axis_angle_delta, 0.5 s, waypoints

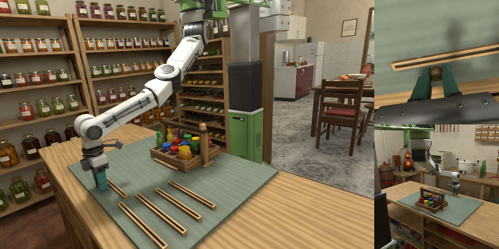R 935 57 27, 1 0 -100, 0 100 0, 25. Base. Camera 1126 781 430, -63 -72 -29, -73 67 -9

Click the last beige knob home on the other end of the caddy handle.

position: -3.4 -0.8 11.8; rotation: 0.00 0.06 -1.00 4.4; gripper: 0.1
base: 0.0 0.0 0.0
